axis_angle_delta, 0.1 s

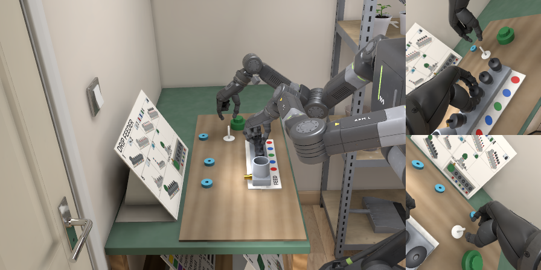R 530 -360 113, 0 0 -100, 98 21 0, 19, tips 15 23 124, 15 70 125, 6 43 74, -10 40 66, -21 39 60. L 430 -214 81, 0 0 -100, -89 46 0, 22, tips 14 -27 124, 24 -64 125, 6 -63 125, -10 -43 56, -22 -41 51. Base. Camera 565 1095 843, 4 -87 -49, -100 -1 -7

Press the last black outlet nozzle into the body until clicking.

right position: 0.0 0.0 -0.7; gripper: 1.6; thumb: 0.0 0.3 0.0; index: 0.0 -0.2 0.0; middle: 0.0 -0.1 0.0; ring: 0.0 0.0 0.0; little: 0.0 0.0 0.0
left position: -0.1 0.0 0.0; rotation: 0.12 0.12 0.99 0.5; gripper: 0.7; thumb: 0.4 -3.1 -1.1; index: -0.2 1.5 -0.5; middle: -0.1 1.4 -0.6; ring: 0.0 0.1 0.0; little: 0.0 0.0 0.0
base: 0.0 0.0 0.0
